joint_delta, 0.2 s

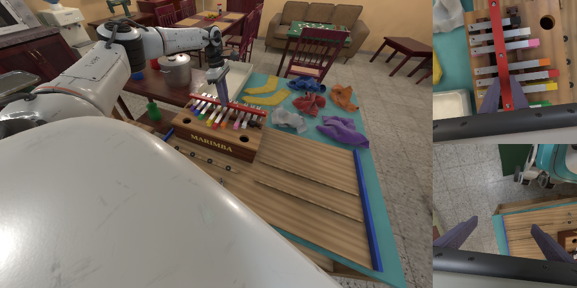R joints 5 135 27 104 -36 102 -150, 304 -318 496, 0 0 -100, 0 100 0, 128. L joints 95 50 -106 53 -66 77 -71, 585 407 173, 8 -25 -97, -95 -32 0, 23. Torso joints 384. Base. Head 42 52. Camera 126 50 586, 46 41 -78, 67 -74 0

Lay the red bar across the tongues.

L494500501499500494498477 E499500
